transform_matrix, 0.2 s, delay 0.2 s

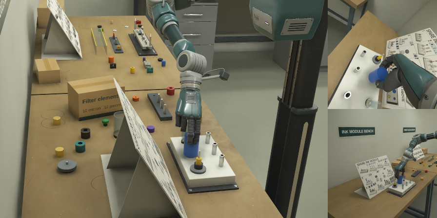R 398 205 103, 0 0 -100, 32 95 0, 39, tips 15 21 124, 24 74 126, 6 75 125, -10 40 63, -21 39 57. Base. Camera 891 1407 803, -28 -86 -43, -95 29 5
matrix: -0.947 0.323 0.005 0.398 0.323 0.947 -0.003 0.205 -0.006 -0.002 -1.000 0.103; gripper: 0.039; thumb: 0.015 0.021 0.124; index: 0.024 0.074 0.126; middle: 0.006 0.075 0.125; ring: -0.010 0.040 0.063; little: -0.021 0.039 0.057
base: 0.000 0.000 0.000

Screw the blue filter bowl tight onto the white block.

matrix: -0.410 0.912 0.003 0.399 0.912 0.410 -0.006 0.205 -0.007 0.001 -1.000 0.102; gripper: 0.024; thumb: 0.016 0.037 0.121; index: 0.023 0.065 0.124; middle: 0.006 0.065 0.122; ring: -0.010 0.041 0.058; little: -0.021 0.040 0.053
